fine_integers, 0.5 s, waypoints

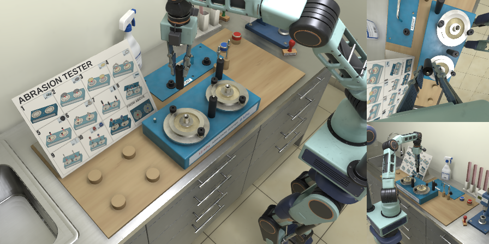R 519 299 264, -1 -1 -100, -87 -49 1, 27. Base. Camera -91 887 1002, 46 -46 -76, -70 -72 1
51863,29911,26433,27024,-15790,-95,2664,0,0,0

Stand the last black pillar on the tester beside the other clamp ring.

53032,39988,21413,27088,-15822,-106,0,-1,3,1
